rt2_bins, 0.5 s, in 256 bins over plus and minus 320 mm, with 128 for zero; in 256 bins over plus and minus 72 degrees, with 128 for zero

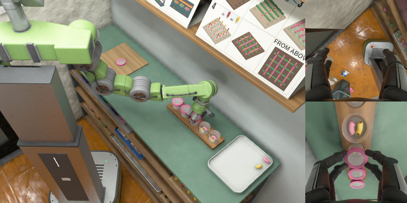R 78 -698 74, 11 10 -99, -65 76 0, 42, tips 19 -29 146, 18 29 146, -18 29 146, -18 -30 146. L 315 368 67, 0 0 -100, 0 -100 0, 126, tips 18 74 147, 18 -74 147, -18 -74 147, -18 74 147. Base. Camera -843 -508 1333, 63 3 -78, 2 -100 -1

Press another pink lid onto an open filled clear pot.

0 129 129 125 120 139 128 200 128 128 128 128 128 128 128 128 128 128 128 128 128 128 128 128 128 128 0 128 128 128 128 128 128 128 128 128 128 128 128 128 128 128
